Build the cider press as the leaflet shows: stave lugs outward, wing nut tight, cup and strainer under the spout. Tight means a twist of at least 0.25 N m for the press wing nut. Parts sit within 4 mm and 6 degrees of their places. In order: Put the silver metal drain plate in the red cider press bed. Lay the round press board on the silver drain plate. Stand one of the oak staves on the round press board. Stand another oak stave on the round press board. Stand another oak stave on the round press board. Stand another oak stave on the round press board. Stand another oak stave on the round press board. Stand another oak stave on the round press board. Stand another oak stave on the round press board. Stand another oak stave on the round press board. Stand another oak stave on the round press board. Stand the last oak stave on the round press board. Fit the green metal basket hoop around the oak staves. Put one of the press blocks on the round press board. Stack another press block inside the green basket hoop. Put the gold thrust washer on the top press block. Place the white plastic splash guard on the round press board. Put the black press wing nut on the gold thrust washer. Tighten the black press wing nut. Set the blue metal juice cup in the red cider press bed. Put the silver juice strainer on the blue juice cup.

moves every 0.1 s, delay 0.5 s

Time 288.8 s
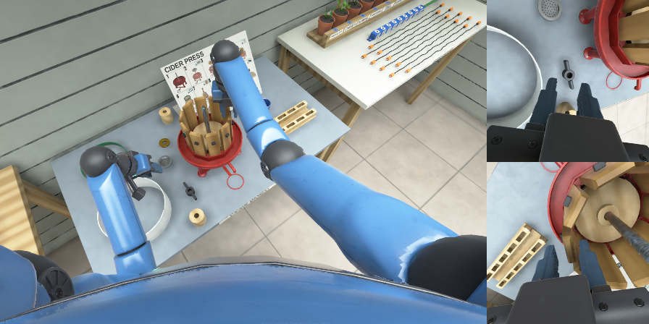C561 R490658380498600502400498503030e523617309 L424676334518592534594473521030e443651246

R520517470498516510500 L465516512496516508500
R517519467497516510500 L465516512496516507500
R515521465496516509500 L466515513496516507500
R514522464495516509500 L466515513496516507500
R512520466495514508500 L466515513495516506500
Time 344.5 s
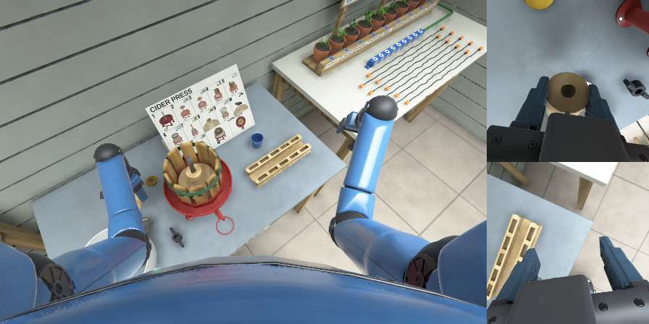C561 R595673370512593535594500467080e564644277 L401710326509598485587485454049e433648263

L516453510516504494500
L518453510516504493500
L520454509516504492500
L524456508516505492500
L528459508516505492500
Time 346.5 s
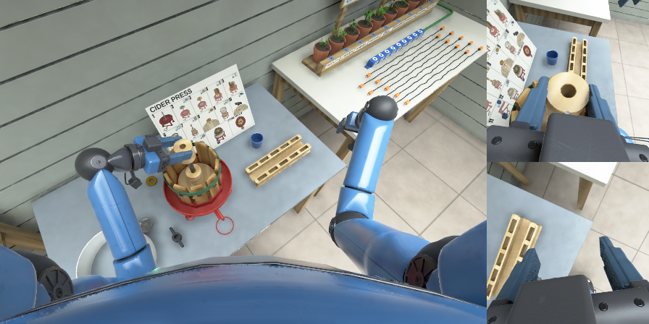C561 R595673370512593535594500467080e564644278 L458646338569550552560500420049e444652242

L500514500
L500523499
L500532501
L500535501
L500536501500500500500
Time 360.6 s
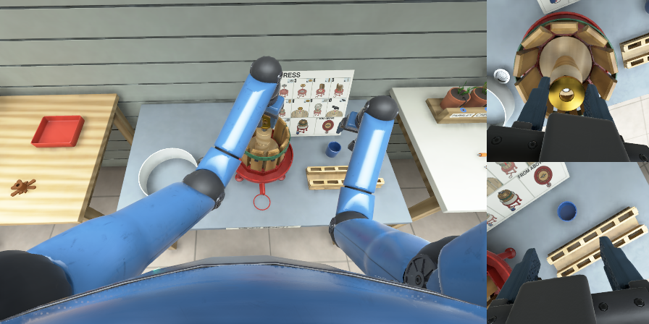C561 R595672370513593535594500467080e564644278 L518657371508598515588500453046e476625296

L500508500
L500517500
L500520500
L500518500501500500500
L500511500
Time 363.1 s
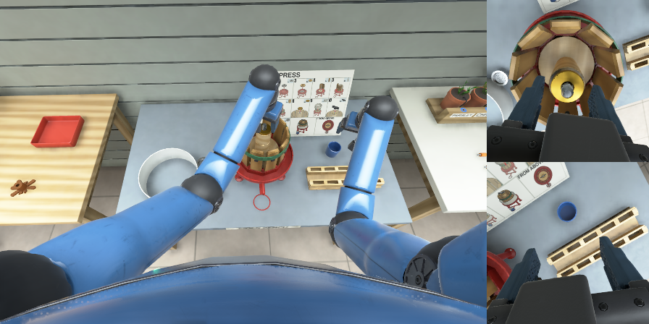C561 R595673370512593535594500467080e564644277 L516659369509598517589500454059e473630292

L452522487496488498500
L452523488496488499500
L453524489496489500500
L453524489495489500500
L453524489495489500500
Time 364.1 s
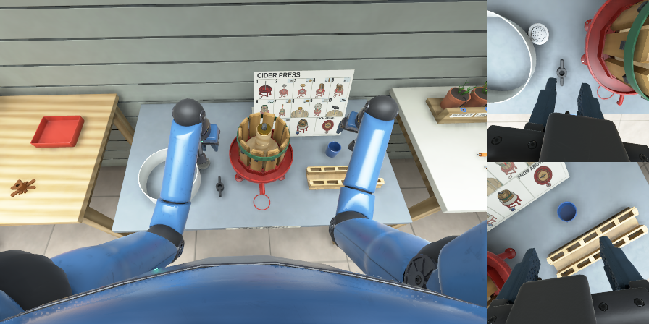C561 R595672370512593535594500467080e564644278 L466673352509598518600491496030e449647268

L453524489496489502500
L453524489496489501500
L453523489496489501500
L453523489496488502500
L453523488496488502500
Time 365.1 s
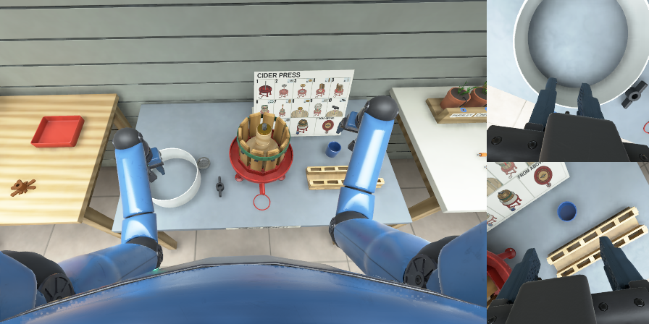C561 R595673370512593535594500467080e564644278 L415701341502600503592497540030e437648263

hold
hold
L500500500
L500502500
L499511500499499500500
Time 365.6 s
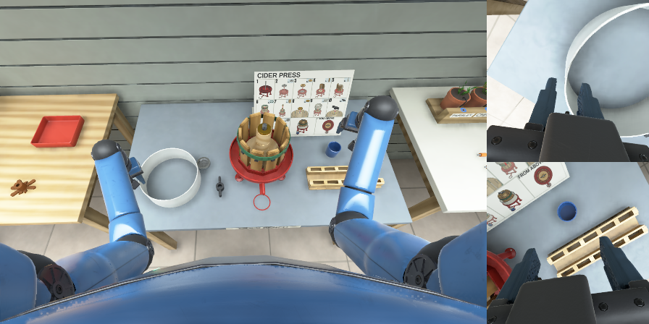C561 R595672370512593535594500467080e564644278 L399708336500600500585500552030e434648264

L499520500
L499525500
L499523501
L500513500
L500504500
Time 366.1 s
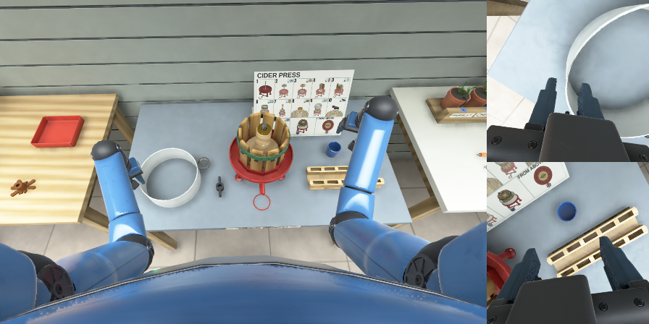C561 R595673370512593535594500467080e564644278 L398709336500600500585500553030e433648264

hold
L500499500500500500470
hold
hold
hold
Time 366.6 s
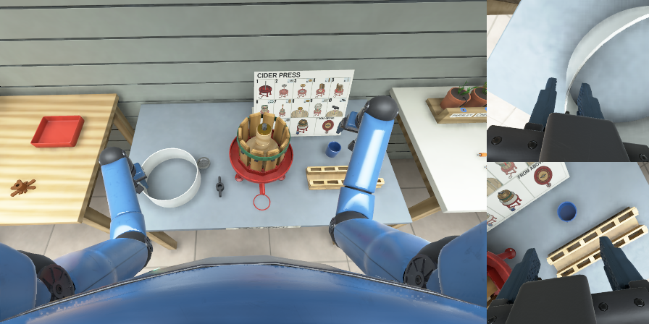C561 R595673370512593535594500467080e564644277 L398719336500600500585501553030e433647265

hold
hold
hold
hold
hold
hold
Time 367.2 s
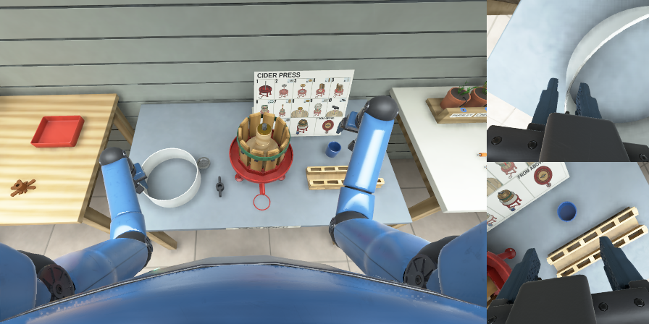C561 R595673370512593535594500467080e564644278 L398719336500600500585501553019e433647266

hold
hold
L499500499
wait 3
L498486498
L497471497501501500500
L503458501504504500500
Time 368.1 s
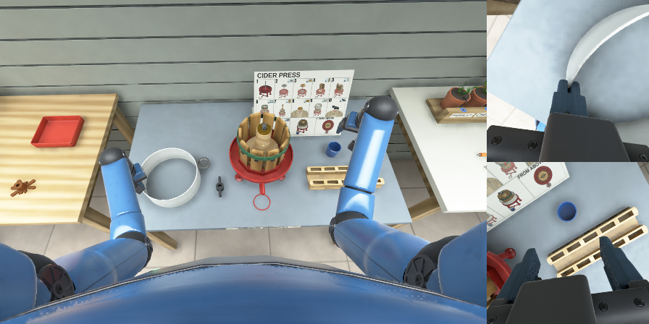C561 R595673370512593535594500467080e564644278 L398719336500600500585500553003e433647266

L510451503506506501500
L517449506509509502500
L522451508511511503500
L523452509511512503500
L523451510511512503500
L524452510511511504500
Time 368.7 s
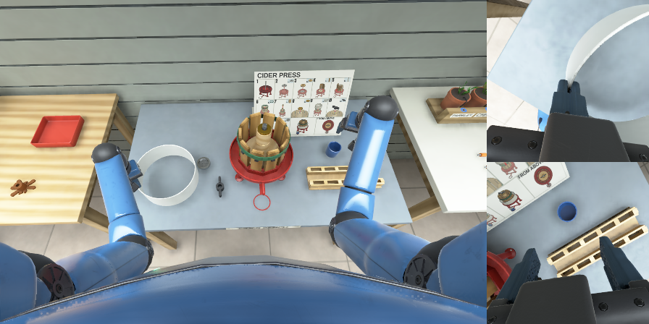C561 R595673370513593535594500467080e564644277 L399705336499600503587500549003e435648261

L526453510510511504500
L529455510510511503500
L533457510510511503500
L537461510510510502500
L540464511510510501500
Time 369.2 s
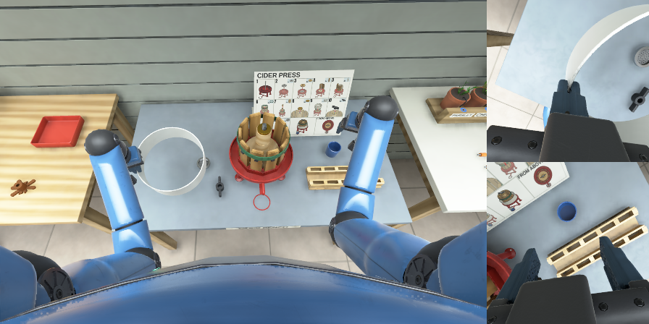C561 R595673370512593535594500467080e564644278 L410678341494597524595498530003e439650256

L544469511509509499500
L548473511508509498500
L550479511507508497500
L552484512506508496500
L553489513504508496500
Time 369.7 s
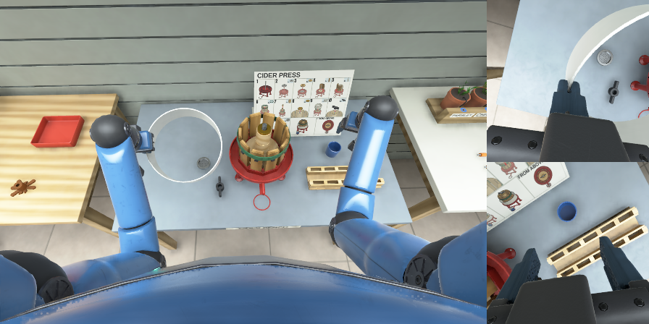C561 R595673370513593535594500467080e564644278 L426657345494591540599501512003e442650258

L552494516501508497500
L549502520497509499500
L546508525493510502500
L539513527489511504500
L533517528487511505500
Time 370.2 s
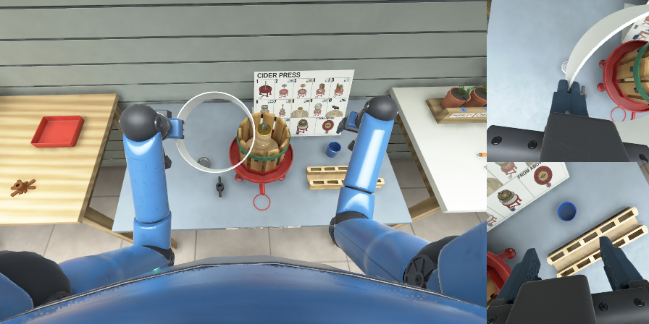C561 R595673370513593535594500467080e564644278 L452644352503585553600499496003e446649262

L525519527486510505500
L519519525486509505500
L515519524485509505500
L513520523485508505500
L510523521486508505500
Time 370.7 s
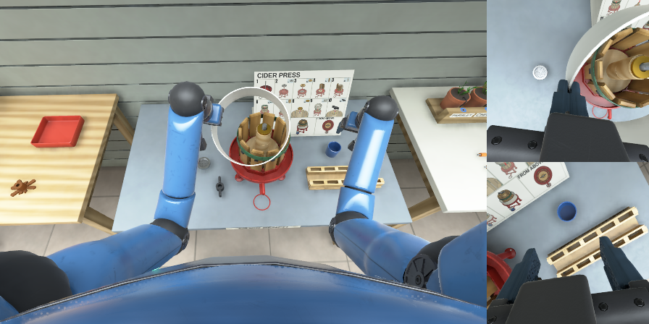C561 R595672370513593535594500467080e564644278 L478646363510589544598500478003e455643277

L508527519487507504500
L505533514490505503500
L502539508494503501500
L499540503497501500500
L498534500
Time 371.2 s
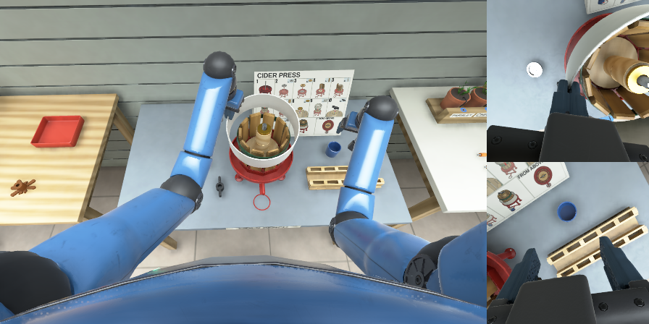C561 R595673370513593535594500467080e564644278 L489658378503599514591503460003e465626300

L498521499500500499500
L498508499
L499501500
hold
L500500500499500499500
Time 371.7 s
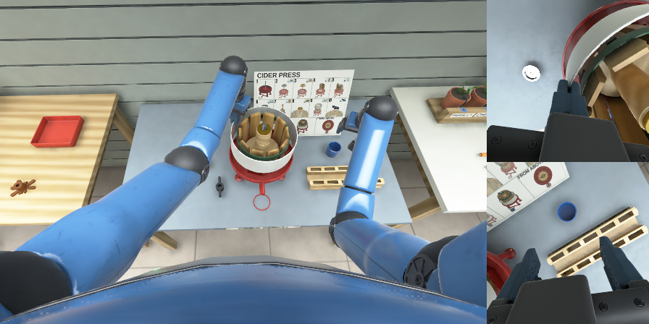C561 R595673370512593535594500467080e564644277 L492678383499600500588501453003e467618307

L500506499
L500514500
L500518500
L500518500
L500512500500500498500
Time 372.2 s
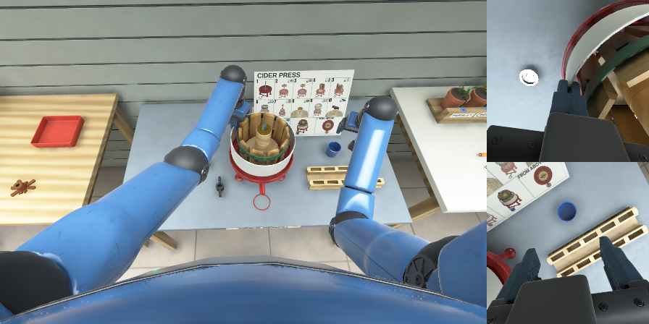C561 R595673370512593535594500467080e564644277 L491681384499600500588501453003e467618308

hold
hold
hold
L500499499500500500510
L500499499500500500506
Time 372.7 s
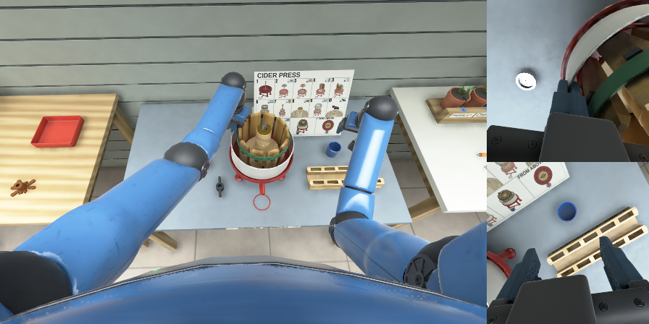C561 R595673370512593535594500467080e564644277 L491690384499600500588500453003e467616309

hold
hold
L500500500
hold
hold
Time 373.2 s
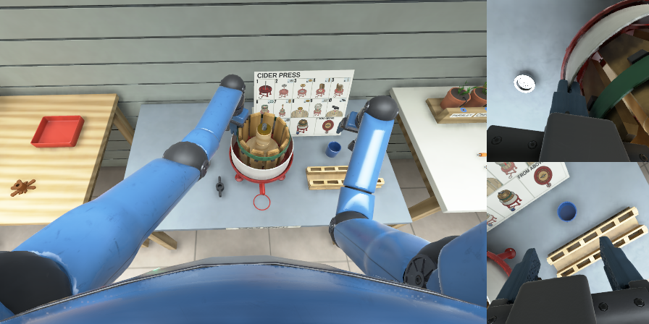C561 R595673370512593535594500467080e564644278 L491690384500600500588500453003e467616309

L500487500
L497474500
L483472502500499500500
L469480500500498500540
L464499489499496500540
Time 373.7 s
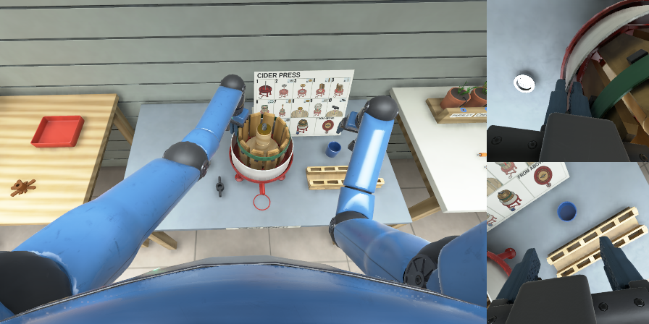C561 R595673370512593535594500467080e564644278 L491690384500600500588500453009e467616309

L466517476499494500540
L470527468500493501540
L475530466500493501529
L483533465500493500500
L490535465500492500500
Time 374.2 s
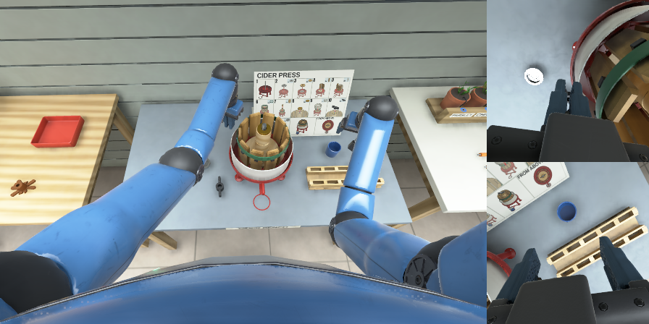C561 R595673370512593535594500467080e564644278 L482680384501600501589500455009e461623305

L497537465500492500500
L503538466500492500500
L508538467500492500500
L511536468500492500500
L511532472500493500500
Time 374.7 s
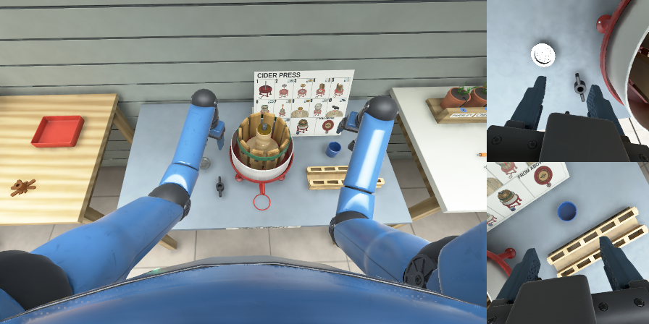C561 R595672370512593535594500467080e564644278 L469696366500600500595500467056e454639286

L510525478500495500500
L506514488
hold
hold
hold
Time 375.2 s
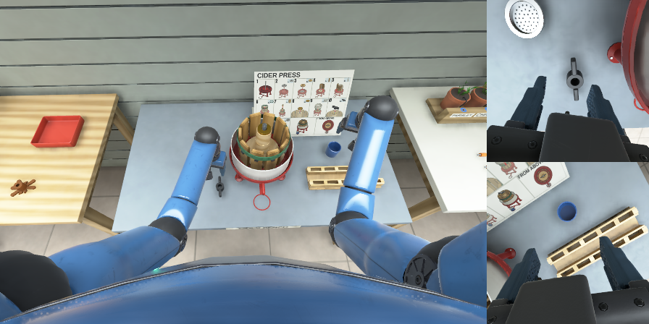C561 R595673370512593535594500467080e564644278 L472716348500600500598500482056e453646270

L500514500
L500529500
L500534499499499500500
L500530500
L500518500
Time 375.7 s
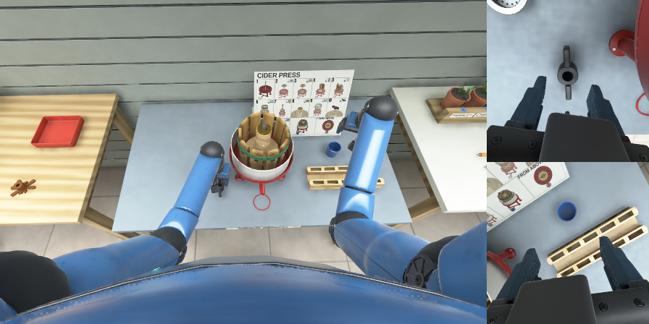C561 R595673370512593535594500467080e564644277 L474721344500600500599500485056e453647268

L500505500
hold
L500499499501500500460
L500500499500500500460
L500500500500500500460
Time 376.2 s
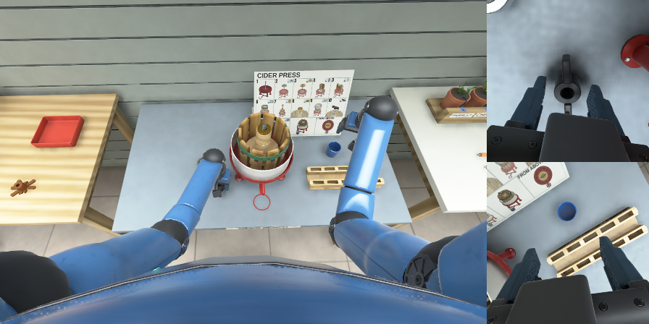C561 R595673370512593535594500467080e564644277 L474736344500600499599500486056e454645274

L500500501500500500460
L500500500500500500464
hold
hold
hold
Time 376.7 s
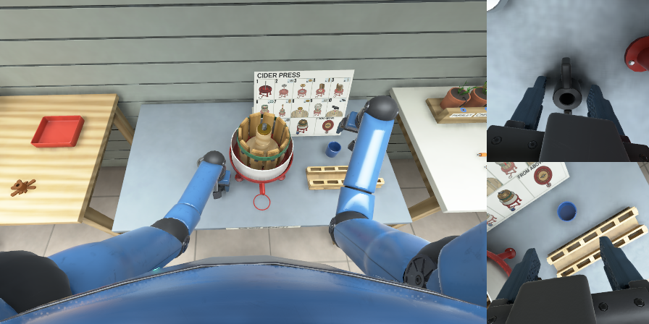C561 R595672370512593535594500467080e564644278 L474736344500600500599500486050e454645274

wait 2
L500485500
L501470501501498500500
L503457503503492499500
L505449504504487498500
L506447505505484497500
L506448505505483497500
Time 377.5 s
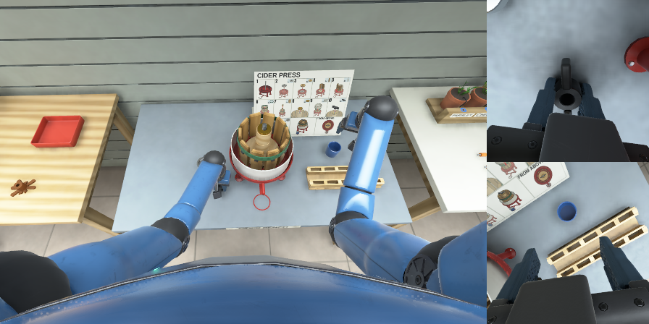C561 R595673370512593535594500467080e564644278 L474736344500600499599500486033e454645272

L506449506505482497500
L507449507505482496500
L508450507504482495500
L509451508504482495500
L512452510504482495500
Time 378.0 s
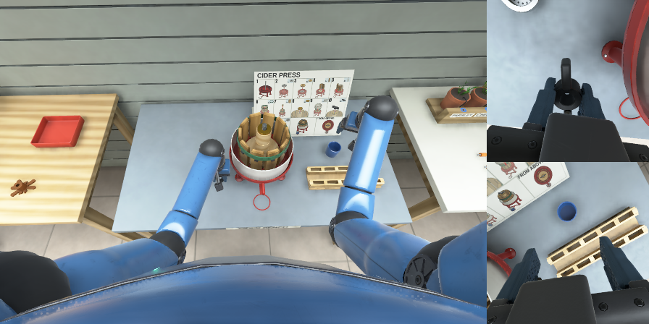C561 R595672370512593535594500467080e564644278 L476713345502600506600497503033e452648265

L515454511503482495500
L520457513502482495500
L525460515501482495500
L531464518500482495500
L536469521498482495500
